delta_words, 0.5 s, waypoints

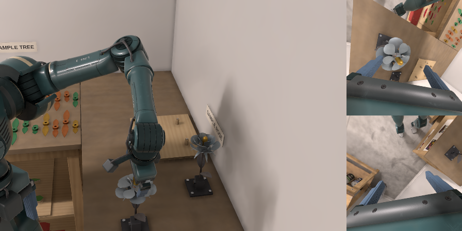R -263 560 429, 0 100 0, 47 0 88, 110. L -57 671 730, -16 89 43, -31 -46 83, 110. Base. Camera 1800, 4 55 83, 100 -6 0

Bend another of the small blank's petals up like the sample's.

R left 2 up 1 away 2 tipaway 0 L left 8 up 21 away 21 tipaway 1 B500500500
